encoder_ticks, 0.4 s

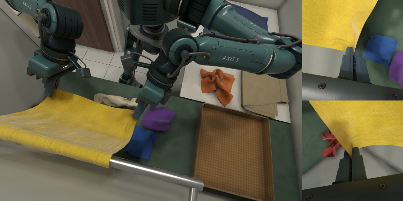R joints 99 13 -81 91 57 -104 -27, 555 -35 1148, 63 -21 -75, 78 20 59, 2. L joints 110 63 -90 122 78 -72 -20, 490 219 1146, 62 -16 -77, -78 -19 -59, 2. Torso joints 420. Base. Camera 571 289 1530, -33 -13 -93, -48 88 5
3169,2192,1130,3083,2691,869,1743,2,3295,2770,1025,3435,2940,1224,1820,2,420,0,0,2048

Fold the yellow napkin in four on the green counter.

3215,2223,1082,3061,2850,876,1693,0,3292,2719,1030,3383,3069,1175,1825,0,419,0,0,2048
